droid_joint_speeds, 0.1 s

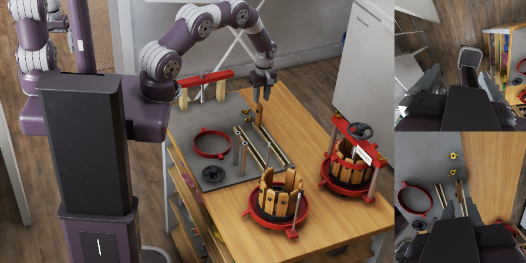R joints 44 58 26 62 0 34 -70, 403 -524 166, 1 0 -100, 43 -90 1, 32. L joints 8 8 15 125 0 32 -8, 346 225 386, 0 0 -100, 0 -100 0, 94. Torso joints 906. Base. Camera -1302 -405 1408, 77 6 -64, 8 -100 1

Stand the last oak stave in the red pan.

[0.00, 0.08, -0.01, -0.05, 0.00, -0.01, 0.00, 0.66, 0.00, 0.00, 0.00, 0.00, 0.00, 0.00, 0.00, 0.00, -0.001, 0.000, 0.000, 0.00]
